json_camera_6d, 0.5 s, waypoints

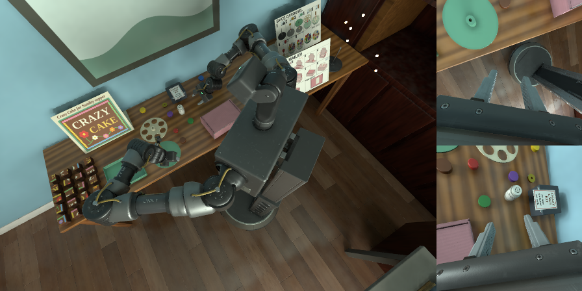R -136 -295 1266, -54 21 82, -53 -84 -13, 53. L -239 73 1050, 19 18 96, 98 -5 -19, 45. Base. Camera 1219, -6 -41 -91
{"right": {"position": [-0.136, -0.295, 1.266], "rotation": [-0.655, 0.505, -0.562, -0.531, -0.837, -0.132], "gripper": 0.053}, "left": {"position": [-0.239, 0.073, 1.050], "rotation": [-0.010, -0.982, 0.189, 0.981, -0.046, -0.187], "gripper": 0.045}, "base": [0.000, 0.000, 0.000]}

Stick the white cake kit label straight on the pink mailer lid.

{"right": {"position": [-0.184, -0.338, 1.321], "rotation": [-0.498, 0.632, -0.594, -0.387, -0.775, -0.499], "gripper": 0.047}, "left": {"position": [-0.239, 0.072, 1.050], "rotation": [-0.011, -0.982, 0.187, 0.981, -0.046, -0.188], "gripper": 0.045}, "base": [0.001, 0.000, 0.000]}
